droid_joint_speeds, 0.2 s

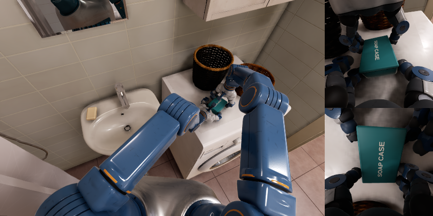R joints 13 77 -4 42 -16 56 -53, 637 -284 43, 3 4 -100, 67 74 5, 67, tips 0 -44 116, 15 46 118, -15 46 118. L joints -35 96 -18 72 -10 -44 88, 582 -232 28, 68 -62 -39, -71 -70 -13, 72, tips 0 45 116, 15 -58 117, -15 -41 118. Torso joints 304. Camera 52 6 777, 56 5 -82, 8 -100 0

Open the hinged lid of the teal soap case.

[0.00, 0.00, 0.00, 0.00, 0.00, 0.00, 0.00, 0.57, 0.000, 0.087, -0.032, 0.000, -0.071, -0.010, 0.000, -0.071, -0.010, 0.00, 0.00, 0.00, 0.00, 0.00, 0.00, 0.00, 0.51, 0.000, -0.027, -0.006, 0.000, 0.000, 0.000, 0.000, 0.000, 0.000, 0.000]
